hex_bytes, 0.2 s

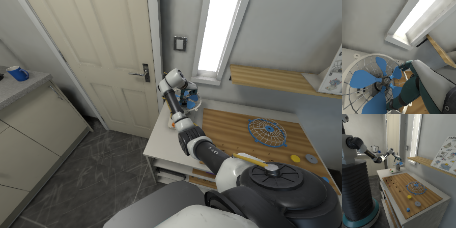R 113 511 612, 11 99 2, 75 -9 65, 96, tips 15 -12 123, 24 106 124, 6 106 125, -10 40 66, -21 39 59. Base. Head -26 47. Camera 705, 0 74 67, 100 -1 0

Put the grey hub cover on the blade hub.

6A48EF78E8398118B642E8018AB8097FF75980D80077D802800800800800800800800800800800800
